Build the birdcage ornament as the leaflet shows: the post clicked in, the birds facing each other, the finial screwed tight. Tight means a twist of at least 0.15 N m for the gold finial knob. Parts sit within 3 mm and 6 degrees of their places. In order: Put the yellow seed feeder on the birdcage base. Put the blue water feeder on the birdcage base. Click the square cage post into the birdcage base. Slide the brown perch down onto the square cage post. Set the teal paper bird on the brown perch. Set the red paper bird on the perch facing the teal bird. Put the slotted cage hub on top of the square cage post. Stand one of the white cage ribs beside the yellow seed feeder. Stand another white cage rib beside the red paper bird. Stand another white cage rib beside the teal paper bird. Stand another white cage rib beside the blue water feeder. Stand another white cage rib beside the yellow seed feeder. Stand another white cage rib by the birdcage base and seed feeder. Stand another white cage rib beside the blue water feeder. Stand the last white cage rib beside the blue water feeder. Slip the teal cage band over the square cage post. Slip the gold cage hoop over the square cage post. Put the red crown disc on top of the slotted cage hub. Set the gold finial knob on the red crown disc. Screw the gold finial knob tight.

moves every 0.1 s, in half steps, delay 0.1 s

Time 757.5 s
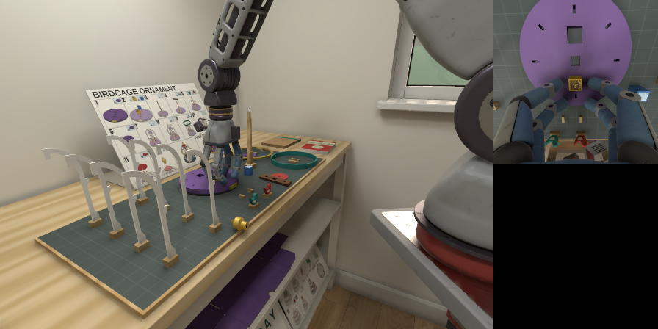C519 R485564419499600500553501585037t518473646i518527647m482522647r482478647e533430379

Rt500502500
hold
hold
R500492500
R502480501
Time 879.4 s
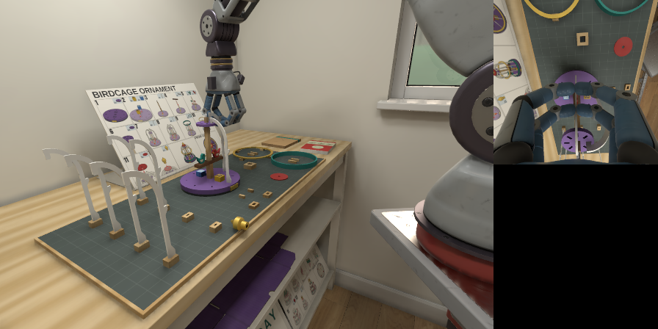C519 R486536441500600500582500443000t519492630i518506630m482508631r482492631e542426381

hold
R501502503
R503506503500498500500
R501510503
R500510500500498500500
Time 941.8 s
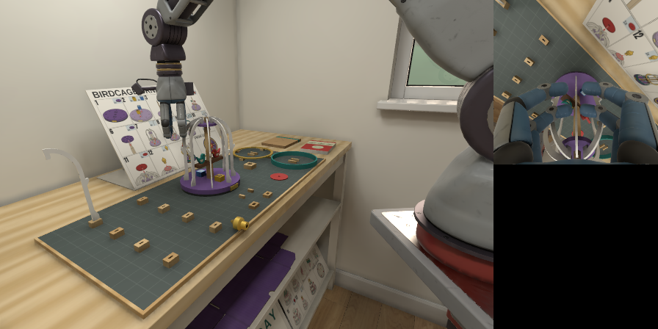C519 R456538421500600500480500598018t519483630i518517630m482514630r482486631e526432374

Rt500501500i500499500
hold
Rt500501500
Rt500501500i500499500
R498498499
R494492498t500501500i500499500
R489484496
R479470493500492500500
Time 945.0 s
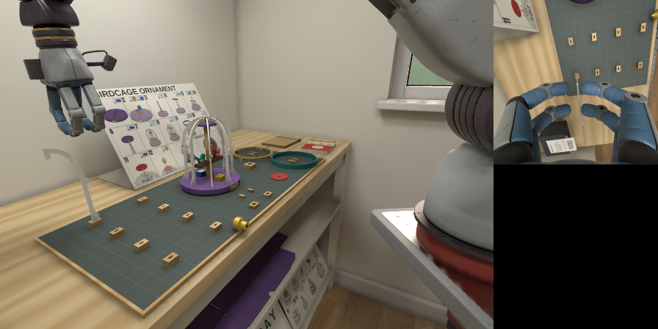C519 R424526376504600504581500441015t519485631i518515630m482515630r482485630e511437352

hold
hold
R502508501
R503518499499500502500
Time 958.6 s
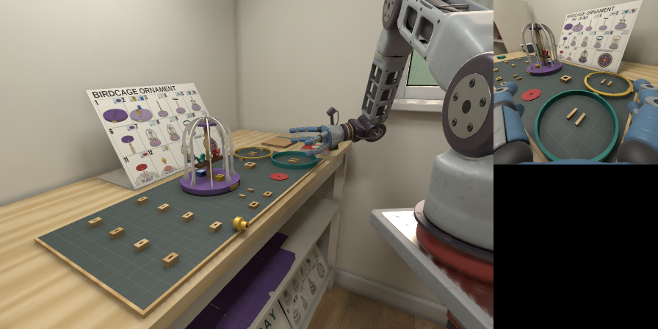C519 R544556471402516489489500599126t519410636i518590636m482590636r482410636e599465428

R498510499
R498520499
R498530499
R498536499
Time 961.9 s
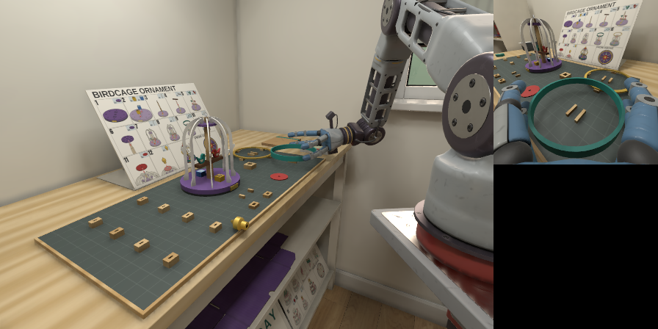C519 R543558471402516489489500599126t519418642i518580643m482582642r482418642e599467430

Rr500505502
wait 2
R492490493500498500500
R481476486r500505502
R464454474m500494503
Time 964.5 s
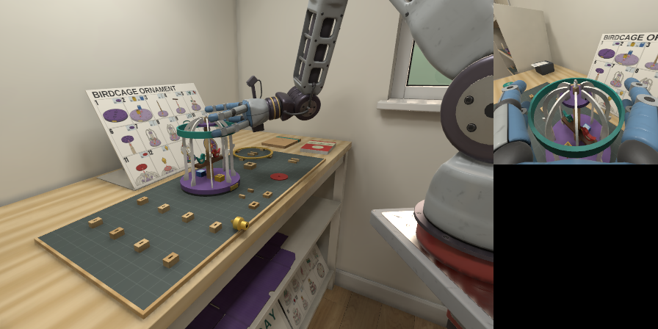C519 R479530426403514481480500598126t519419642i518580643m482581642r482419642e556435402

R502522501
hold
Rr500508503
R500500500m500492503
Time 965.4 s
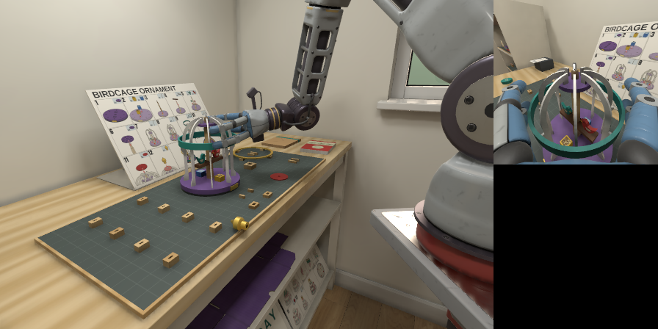C519 R479536426403514479479500598126t519419642i518580643m482581642r482419642e554439406

R502510501
R500512500m500492504r500508504
R498512499
R500512500
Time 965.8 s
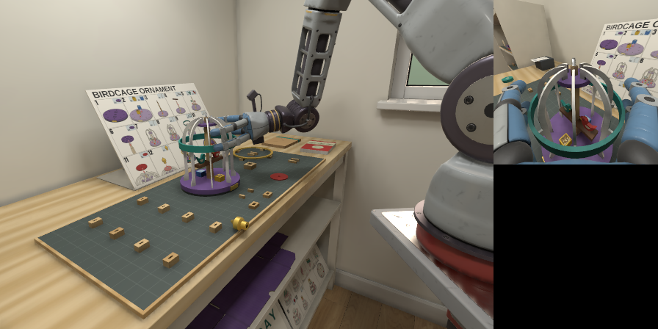C519 R479538427403514479479500598126t519419642i518580643m482581642r482419642e554441407

R500512500
hold
hold
hold
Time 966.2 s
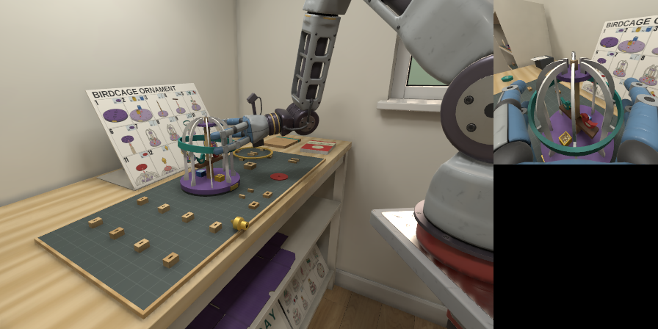C519 R479540426403514479479501598126t519419642i518580643m482581643r482419643e553442408

R500496500
R500490500m500493503
R500486500
R500486500
hold
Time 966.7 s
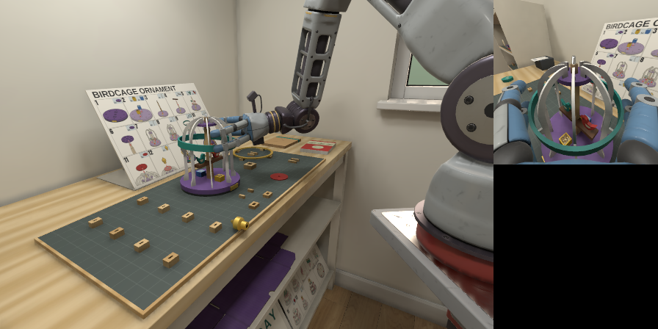C519 R479538427403514479479500598126t519419642i518580643m482581643r482419643e554441407

hold
hold
R500498500504500495500
R501498498505500489500
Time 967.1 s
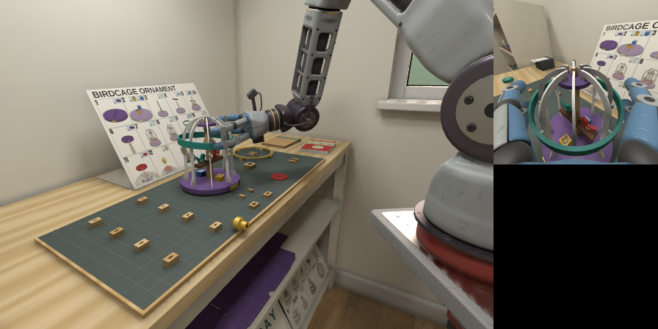C519 R479537427403514479479500598126t519419642i518580643m482581643r482419643e554440407

R499498497506500487500
R499500497505500489500
R500498500504500493500
R502500501501500496500m500494502
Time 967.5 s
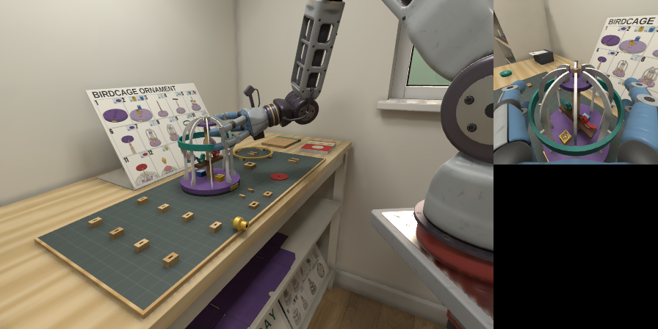C519 R479537426405523480479498598126t519419642i518580643m482581643r482419643e555436403

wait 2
Rr500507503
Rm500493503
R498500499
R499500497500502500500
R499502497
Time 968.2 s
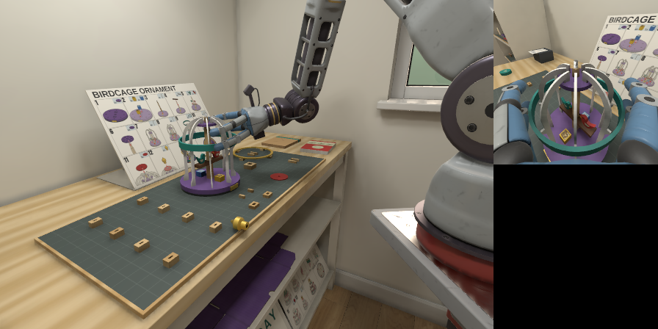C519 R479537426405524480479498598126t519419642i518580643m482581642r482419643e555436403

R500504500500502500500
R500508500
R500510500m500493504r500506502
R500512500
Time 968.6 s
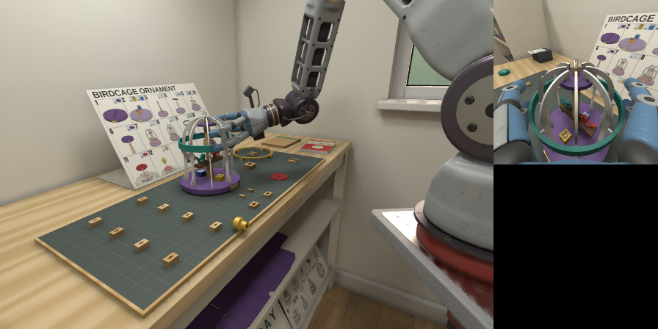C519 R479538426405524481480498598126t519419642i518580643m482581642r482419643e555436403

R500510500
R500506500m500492503
hold
hold
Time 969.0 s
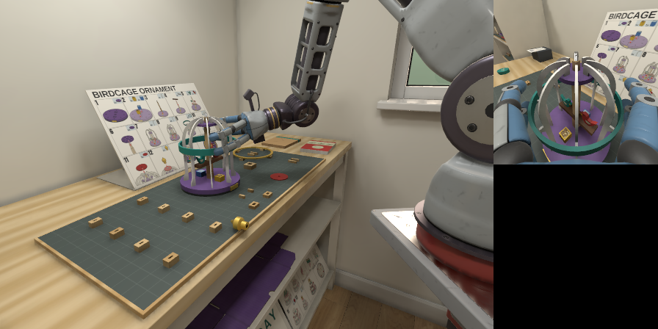C519 R479540426405524481480498598126t519419642i518580643m482581643r482419642e554437404

R500506500
R500512500
R500516500r500507503
R500518500m500494503
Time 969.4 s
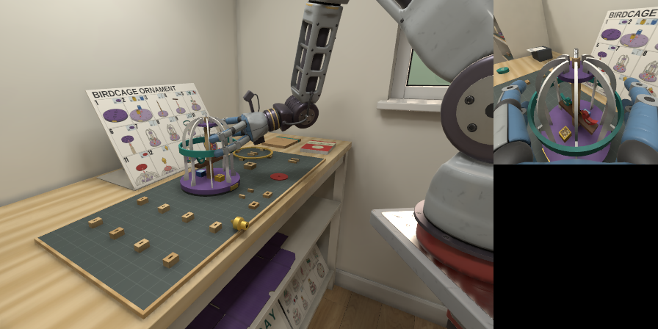C519 R479541426405524481480498598126t519419642i518580643m482580643r482419642e554439405

R500522500
R500524500
R500532500r500507504
R500542500
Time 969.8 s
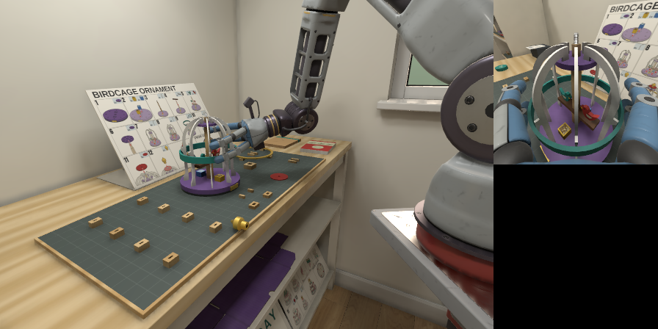C519 R479545426405524481480498598126t519419642i518580643m482581643r482419642e553441407

R500546500
R500544500
R500536500
R500528500
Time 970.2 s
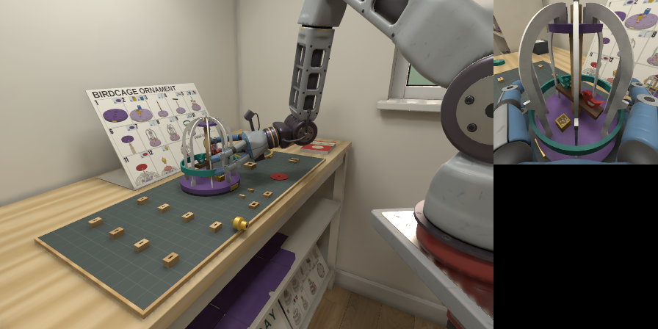C519 R479554426405524481480498598126t519419642i518580643m482581643r482419643e550448412

R500520500
R500518500
R500514500r500507502
R500514500m500493502
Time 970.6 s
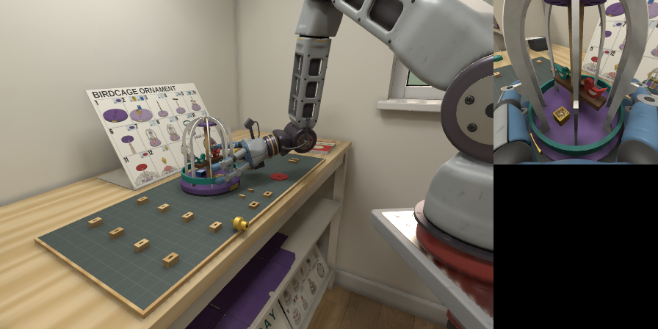C519 R479559426405524481480498598126t519419642i518580643m482581643r482419643e549453415

R500510500r500506502
R500510500
hold
hold
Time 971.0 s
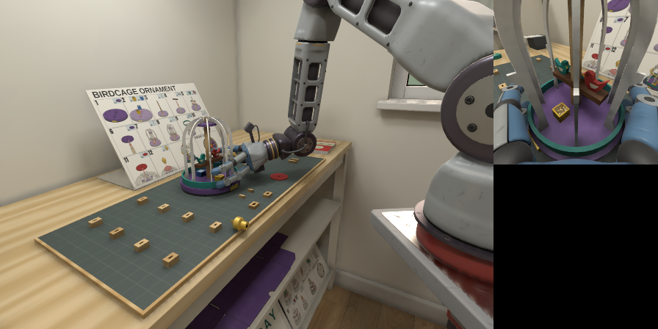C519 R479561426405524481480498598126t519419642i518580643m482581642r482419642e549454416

Rm500494503
hold
Rt500498499i500503498m500496502r500504502
Rt500494496i500506496m500501499r500499499
Rt500491494i500509494m500506496r500494496
Rt500493494i500508494m500508494r500492494
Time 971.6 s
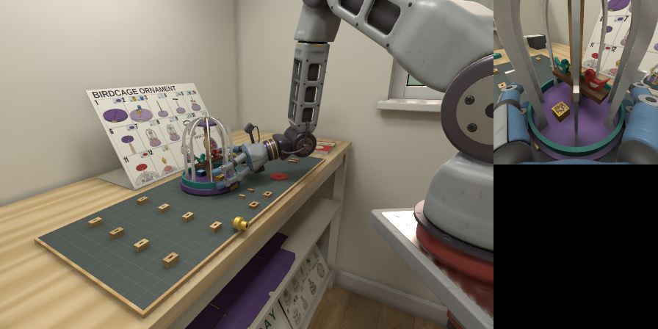C519 R479562426405524481480498598126t519415640i518584640m482582641r482418642e549455416

Rm500508494r500492494
hold
Rm500503498r500497498
hold
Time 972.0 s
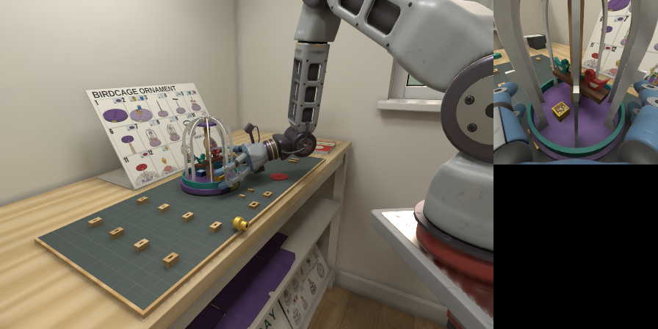C519 R479562426405524481480498598126t519410635i518590636m482590636r482411636e549455416

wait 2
R502494501
R508486502
R522470505
R532458510501496498500t500500501i500500501m500499501r500501501
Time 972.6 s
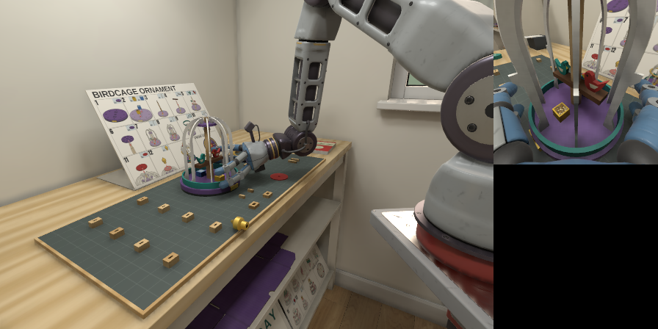C519 R480560426405524481480498598126t519409635i518591635m482591635r482409635e551452415

R542452528502486488500t500501501i500497502m500497502r500503502
R545458550507472477500t500506504i500489506m500489506r500511506
R544474574513454464500t500502501i500498501m500499501r500501501
R536492593521440454500t500505503i500493504m500494503r500506503
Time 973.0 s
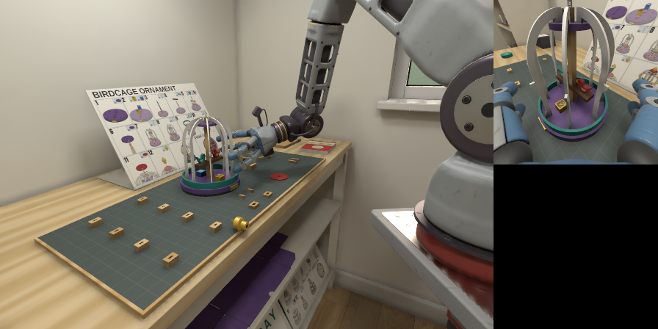C519 R487552431409532473471498596126t519411637i518588638m482588637r482412637e558445412

R529504610532430445500t500498499i500503499m500503499r500497499
R526510617543424444500t500503502i500495503m500495503r500505503
R524514618552420449500t500498500i500504498m500503499r500496499
R524514617557420457500t500499500
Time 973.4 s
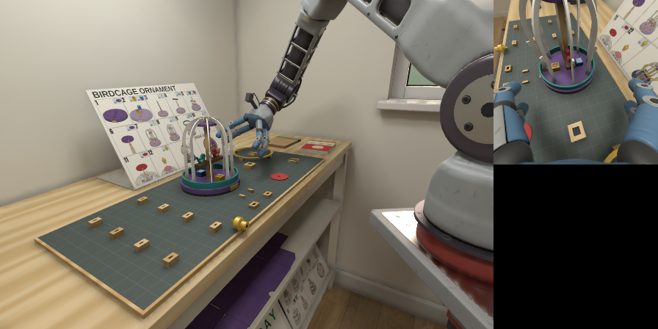C519 R495552452446567448429497571126t519413638i518585640m482585639r482415639e555450416

R524514612563420467500t500498499m500504498r500496498
R525516608567420475500
R523516600564424484500
R521514588559430493500
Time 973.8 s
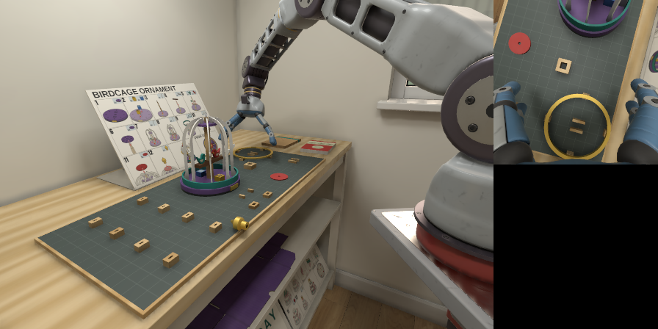C519 R502556476491594467402498521126t519412638i518587638m482588638r482412638e546460418

R517510566546446500500
R510506543531464501500
R504506520516482501500
hold
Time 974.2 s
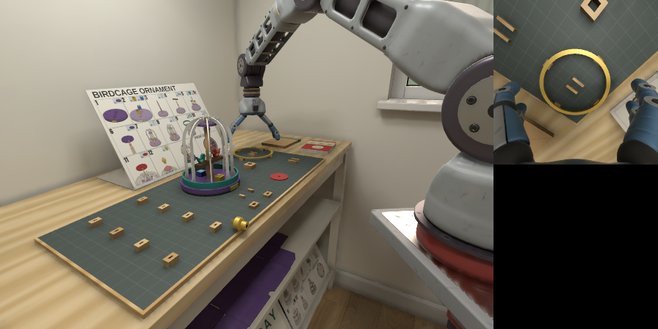C519 R506558492500600499402500480126t519412638i518588638m482588638r482412638e545456415

hold
hold
hold
hold
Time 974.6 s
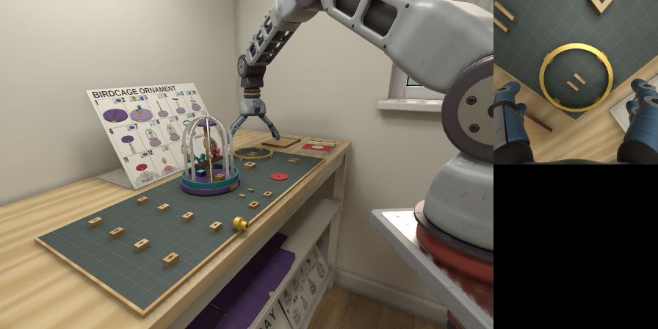C519 R506558493500600501402500479126t519412638i518588638m482588638r482412638e545456415

R500508500
R501518498
R499532497498498499500
R499540497
R498544499
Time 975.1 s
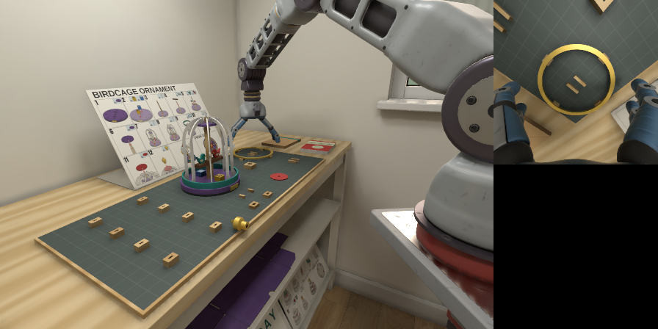C519 R506562492500600500402500479126t519412638i518588638m482588638r482412638e545457416

R500536500
R500524500
R500514500
hold
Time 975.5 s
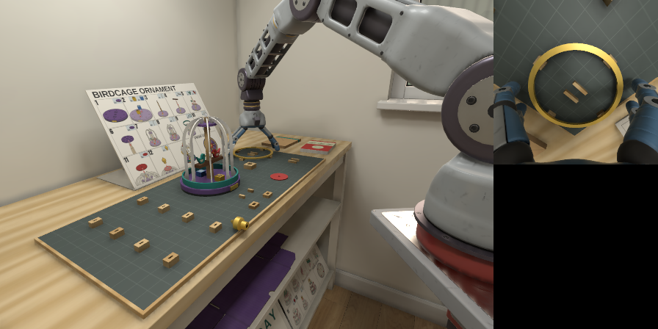C519 R506569492500600500402500478126t519412638i518588638m482588638r482412638e544461418

hold
Rt500503502i500498501m500498501r500504502
R500500500t500507505i500495504m500494504r500507505
Rt500510506i500492506m500491506r500510506
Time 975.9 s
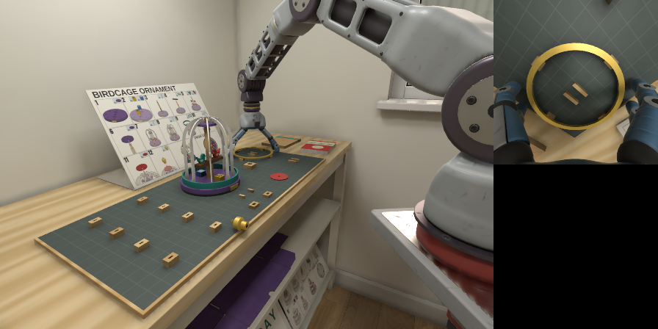C519 R506570492500600500402500478126t519413639i518587638m482587638r482413639e543461418

Rt500505503i500490506m500490506r500505503
Rt500504502i500494503m500495503r500506503
Ri500495503m500501500r500504503
Rt500501500i500496502m500497502r500505503
Rt500504501i500489504m500489504r500510504
Ri500488504r500511503
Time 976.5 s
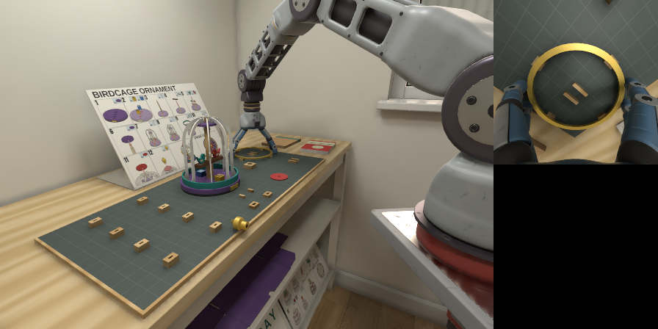C519 R506570492500600500402500478126t519421643i518580644m482580643r482420644e544461418

Rt500504502
Rt500505502i500491504m500492503r500511504
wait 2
R500498500
R499492497
R496478492500496500500
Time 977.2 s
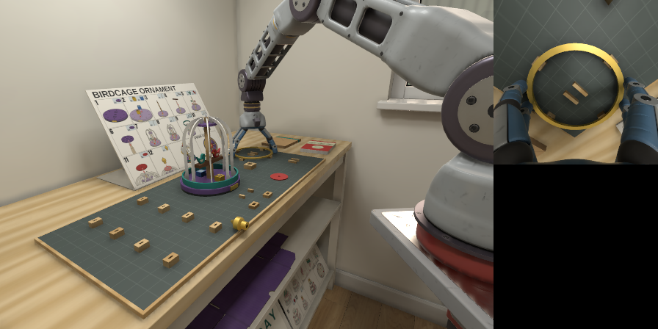C519 R506569492500600500402500478126t519421643i518578644m482578644r482421643e544461418

R491462481500492500500
R482442463500486500500
R475424446500480500500
R470410436500476500500
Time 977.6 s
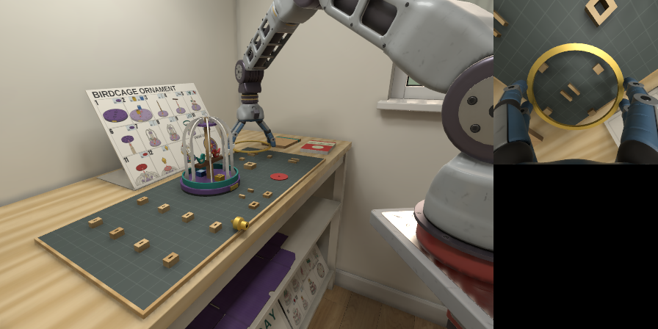C519 R503560487500600500404500471126t519421643i518578644m482578644r482421643e543455414

R466406428500472500500
R465404424500472500500
R466404422498472499500
R465404424498472499500t500505502i500492503r500511504
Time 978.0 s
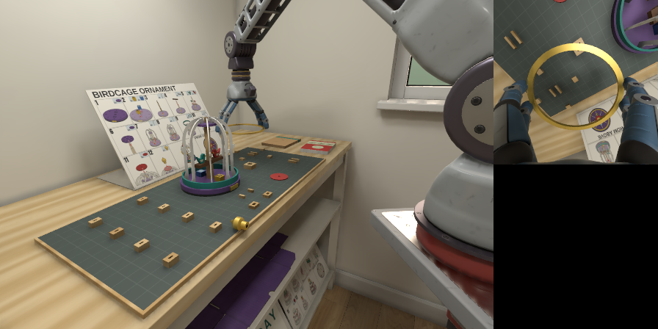C519 R497541472500600501412500453126t519421643i518578644m482578644r482421643e543440401

R465406424498470499500
R464412422498470499500
R461424417498472499500
R457446409500472500500
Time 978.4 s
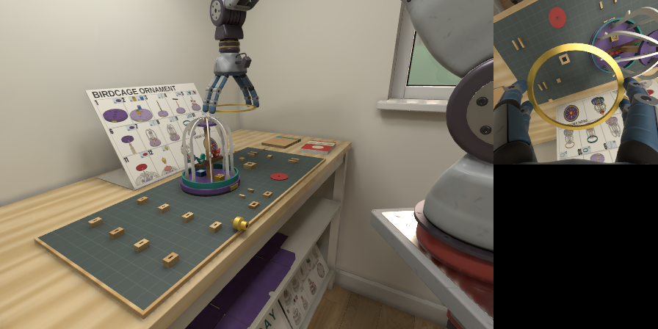C519 R489522456500600500423500436126t519421643i518578644m482579644r482421643e545428387

R454470400500472500500
R453498397498472499500
R455522402498476499500
R463544423498480499500
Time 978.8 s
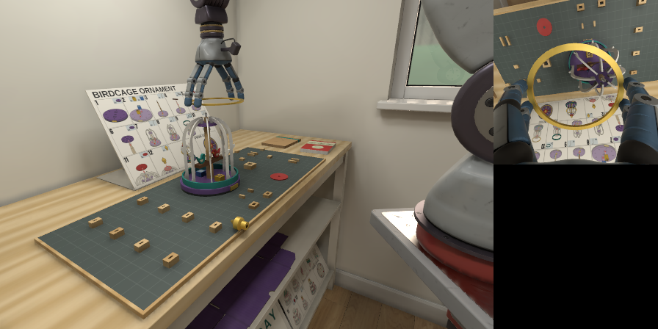C519 R480517435500600500438501422126t519421643i518579644m482579644r482421643e544421374

R474558448499486502500
R488560473
R497554489
R499538497498500499500
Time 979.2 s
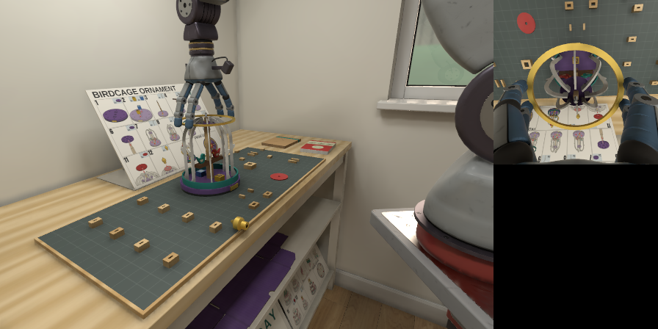C519 R476529425500600500444500417126t519421643i518579644m482579644r482421643e541422371

R500522500t500506502i500493502m500492503r500511504
R499508502
hold
hold
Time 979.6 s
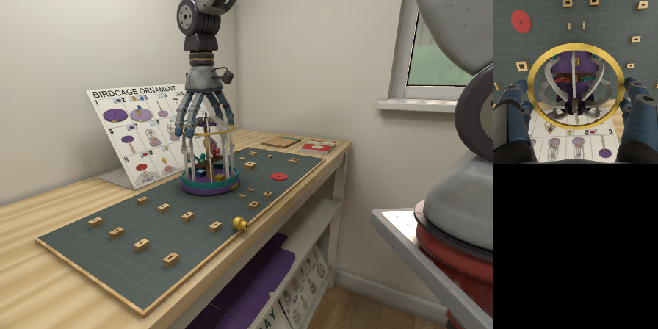C519 R475533425500600500444500417126t519422643i518579643m482579643r482422644e539423373

hold
R500506500502500501500
R502514501i500491504m500491504
R502524501
R500530500499500502500
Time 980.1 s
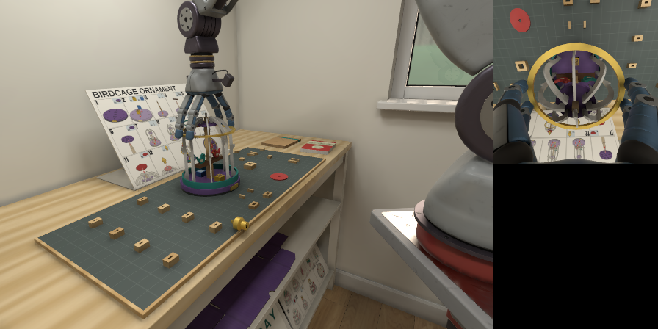C519 R476536425500600500444500417126t519422643i518579644m482579643r482422644e538424373

R500532500
R500528500
R500524500
R500522500
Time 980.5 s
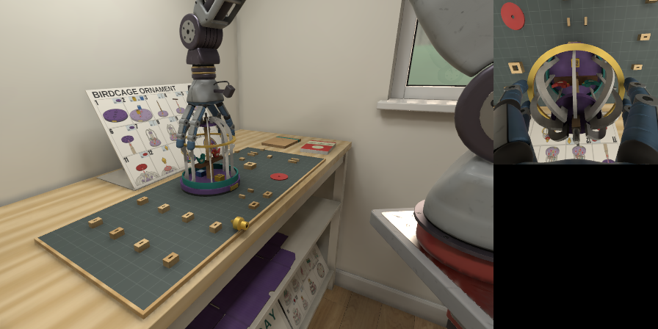C519 R476541426499600500444500417126t519422643i518579644m482579644r482422644e537425374

R500516500
R499512502
R500504500
R500502500
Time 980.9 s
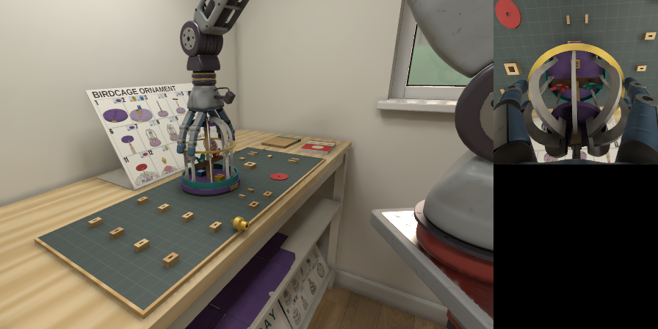C519 R476544426499600500444500417126t519422643i518579644m482579644r482422644e536426376

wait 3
Rt500503501i500495502m500495502r500506502
Rt500501500i500499500m500499500r500501500
Rt500499500i500501500m500501500r500499500
Rt500499500i500501500m500501500r500499500
Rt500499499i500501499m500501499r500499499
Rt500499499i500501499m500501499r500499499
Rt500496497i500504497m500504497r500496497
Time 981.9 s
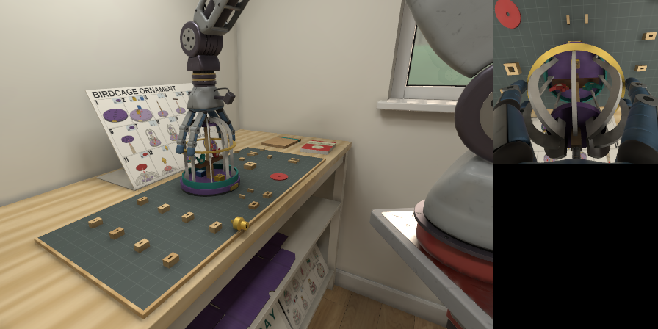C519 R476544426499600500444500417126t519420642i518581642m482581642r482420642e536426376

Rt500492495i500507495m500507495r500492495
Rt500490494i500509494m500509494r500490494
Rr500493495
Ri500504497m500504497
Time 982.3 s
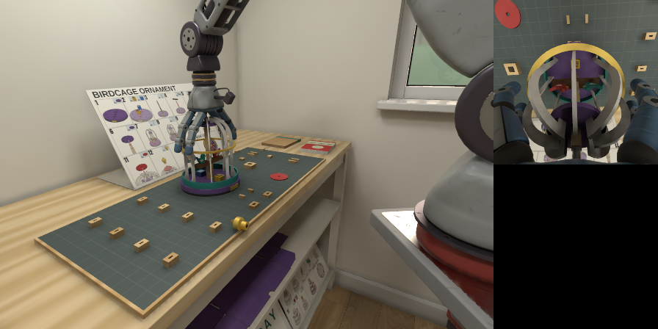C519 R476544426499600500444500417126t519410636i518589637m482590637r482411637e536426376

hold
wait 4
R500492500
R500482500
R500462500
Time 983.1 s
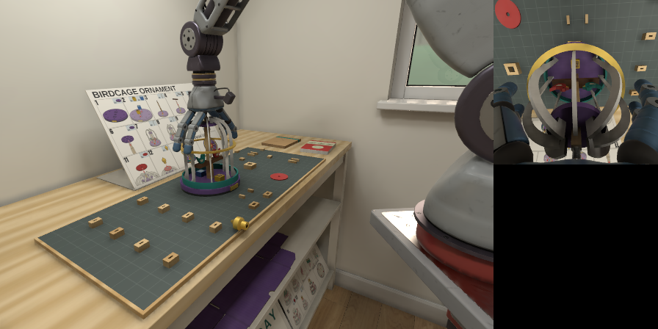C519 R476544426499600500444500417126t519409636i518591636m482591636r482409636e536426375

R500446500
R500428500
R500422500
R500434500
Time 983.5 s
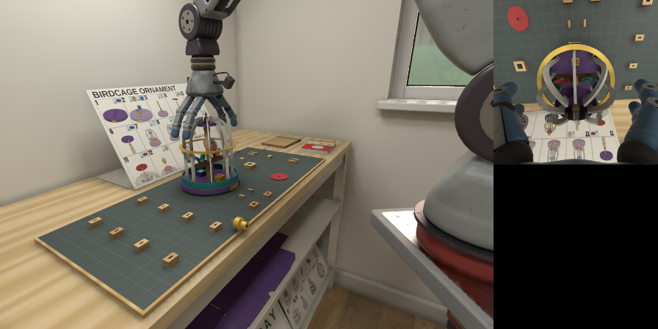C519 R476533426499600500444500417126t519409636i518591636m482591636r482409636e539423372

R500456500
R500478500
hold
hold
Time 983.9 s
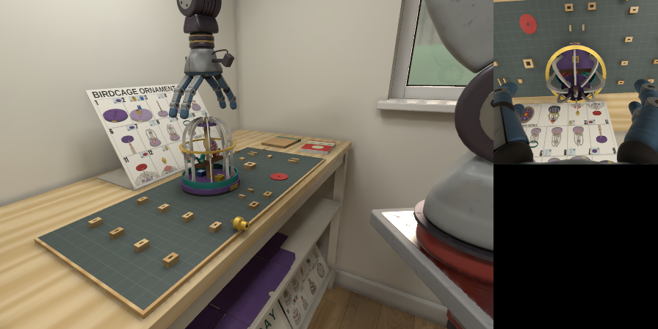C519 R476523426499600500444500417126t519409636i518591636m482591636r482409635e542420370

hold
Rt500501501i500499501m500499501r500501501
Rt500505504i500495504m500495504r500504504
Rt500511508i500489508m500489508r500510508
Rt500514509i500485509m500485509r500514509
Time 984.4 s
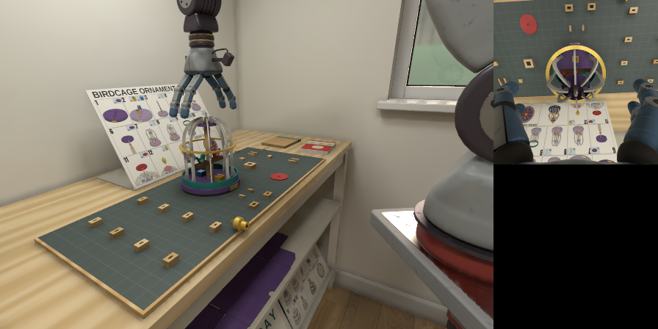C519 R476523426499600500444500417126t519412638i518589638m482589638r482411637e542420370

Rt500512507i500487508m500487508r500513508
hold
Rm500496502
Rr500502501
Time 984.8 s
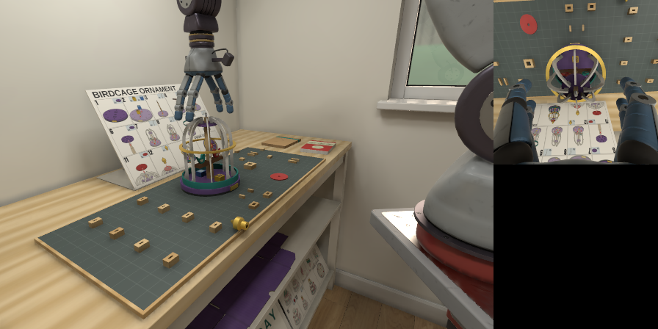C519 R476523426499600500444500417126t519426646i518575646m482575646r482424646e542420370

hold
R506498502t500503500i500496500m500497500r500504500
R520496504t500505500i500495500m500495500r500506500
R543492509500504500500t500508500i500492500m500492500r500508500
R569488515500508500500t500509500i500492500m500491500r500509500
